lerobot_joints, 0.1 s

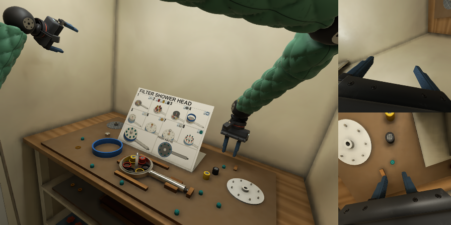R joints 80 89 -117 87 -84 57 -146, 493 -835 83, -7 6 -100, 62 78 0, 40. L joints 14 -5 -29 136 -11 -73 65, 666 -45 473, 93 -30 -22, 0 58 -82, 110. Torso joints 922. Base. Camera -244 -488 486, 95 -6 -32, -2 -99 12
{"right_j1.pos": 79.7, "right_j2.pos": 89.3, "right_j3.pos": -116.8, "right_j4.pos": 87.1, "right_j5.pos": -84.4, "right_j6.pos": 57.1, "right_j7.pos": -146.4, "right_grip.pos": 36, "left_j1.pos": 13.6, "left_j2.pos": -4.9, "left_j3.pos": -28.8, "left_j4.pos": 135.8, "left_j5.pos": -10.5, "left_j6.pos": -73.2, "left_j7.pos": 64.8, "left_grip.pos": 100, "t1.pos": 922.4, "forward.pos": 0.0, "left.pos": 0.0, "turn_left.pos": 0.0}

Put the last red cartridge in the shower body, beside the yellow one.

{"right_j1.pos": 81.3, "right_j2.pos": 83.1, "right_j3.pos": -119.8, "right_j4.pos": 80.8, "right_j5.pos": -80.9, "right_j6.pos": 55.8, "right_j7.pos": -148.4, "right_grip.pos": 36, "left_j1.pos": 13.4, "left_j2.pos": -4.8, "left_j3.pos": -28.8, "left_j4.pos": 135.9, "left_j5.pos": -10.5, "left_j6.pos": -73.0, "left_j7.pos": 64.8, "left_grip.pos": 100, "t1.pos": 923.6, "forward.pos": 0.0, "left.pos": 0.0, "turn_left.pos": 0.0}
